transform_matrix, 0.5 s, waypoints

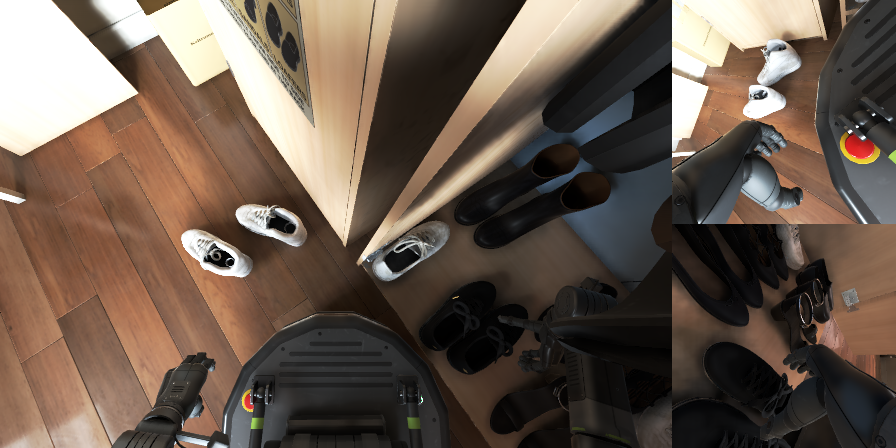R 206 -438 117, -1 41 -91, -81 -53 -23, 91, tips 15 -6 125, 21 100 125, 4 100 125, -12 101 122, -28 98 105. L 113 287 170, -33 12 -94, -94 1 33, 63, tips 15 -8 124, 21 -86 125, 4 -86 125, -13 -86 122, -27 -88 110. Base. Head 0 46. Camera 311 -1 870, 23 0 -97, 0 -100 0
right matrix: 0.581 -0.814 -0.010 0.206 -0.742 -0.534 0.405 -0.438 -0.335 -0.228 -0.914 0.117; gripper: 0.091; thumb: 0.015 -0.006 0.125; index: 0.021 0.100 0.125; middle: 0.004 0.100 0.125; ring: -0.012 0.101 0.122; little: -0.028 0.098 0.105
left matrix: -0.049 -0.943 -0.329 0.113 -0.993 0.010 0.118 0.287 -0.108 0.333 -0.937 0.170; gripper: 0.063; thumb: 0.015 -0.008 0.124; index: 0.021 -0.086 0.125; middle: 0.004 -0.086 0.125; ring: -0.013 -0.086 0.122; little: -0.027 -0.088 0.110
base: 0.000 0.000 0.000
head: -0.002 0.804

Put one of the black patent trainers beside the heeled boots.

right matrix: 0.581 -0.814 -0.010 0.205 -0.743 -0.536 0.402 -0.440 -0.333 -0.226 -0.916 0.102; gripper: 0.093; thumb: 0.015 -0.007 0.125; index: 0.021 0.101 0.125; middle: 0.004 0.101 0.125; little: -0.028 0.100 0.104
left matrix: -0.049 -0.943 -0.329 0.113 -0.993 0.010 0.118 0.287 -0.108 0.332 -0.937 0.170; middle: 0.004 -0.085 0.125; little: -0.028 -0.090 0.109
